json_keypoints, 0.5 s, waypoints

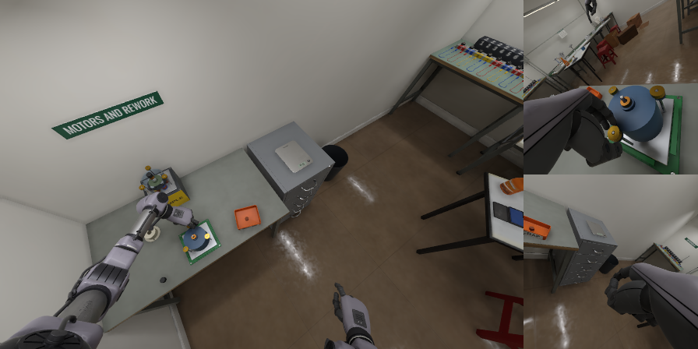R 232 -251 246, 0 0 -100, 100 0 0, 0, tips 32 78 94, 26 110 121, 5 41 64, -11 37 59, -27 36 54. L 337 438 104, -1 1 -100, -19 98 1, 29, tips 14 -25 124, 22 -69 125, 5 -71 126, -12 -41 58, -28 -39 53. Base. Camera 224 21 1019, 47 15 -87, 31 -95 0
{"right": {"points": [232.4, -250.5, 366.1, 222.0, -250.9, 246.1, 242.0, -250.9, 246.0], "thumb": [32.5, 78.2, 94.3], "index": [26.4, 109.7, 121.3], "middle": [5.0, 40.6, 63.9], "ring": [-11.2, 37.4, 58.7], "little": [-26.9, 36.3, 54.3]}, "left": {"points": [338.3, 436.4, 224.2, 332.8, 462.2, 104.6, 342.1, 413.8, 103.8], "thumb": [13.9, -25.4, 124.0], "index": [22.5, -68.9, 124.8], "middle": [5.0, -70.5, 125.6], "ring": [-11.6, -41.3, 58.5], "little": [-27.5, -39.4, 53.2]}, "base": [0.0, 0.0, 0.000]}

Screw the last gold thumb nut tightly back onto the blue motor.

{"right": {"points": [231.6, -250.3, 365.9, 221.2, -251.0, 245.9, 241.2, -250.9, 245.9], "index": [26.8, 109.8, 121.3], "middle": [5.0, 40.1, 64.1], "ring": [-11.1, 37.9, 58.4], "little": [-26.6, 36.3, 54.2]}, "left": {"points": [336.5, 436.0, 223.9, 311.7, 444.7, 104.1, 359.5, 428.0, 103.7], "thumb": [15.0, -24.1, 124.0], "index": [22.3, -69.8, 125.1], "middle": [5.0, -69.9, 125.1], "ring": [-11.4, -40.0, 65.7], "little": [-27.1, -37.6, 59.1]}, "base": [-0.1, 0.0, 0.000]}
